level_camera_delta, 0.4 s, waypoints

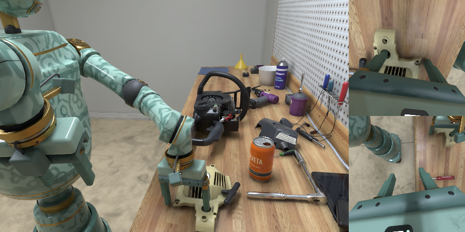R -195 243 313, 1 94 34, 100 -1 -3, 61. L 2 450 452, 6 99 -8, -93 9 36, 95. Camera 475, -3 41 91, 100 6 0

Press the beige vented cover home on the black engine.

R500500500500500500500 L500501499500500500475
